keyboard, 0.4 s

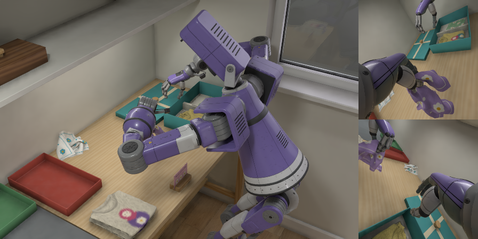R -35 1090 1846, -21 98 -3, -96 -21 -17, 48, tips 15 15 124, 21 78 125, 4 78 126, -12 79 121. L -136 1104 1587, 0 100 5, 19 5 -98, 0, tips 15 -39 125, 22 -50 126, 8 -49 126, -13 -47 122. Base. Camera 1281, 0 55 83, 100 0 0

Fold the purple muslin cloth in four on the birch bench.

R> r1 L> a35 f67 w54 e1
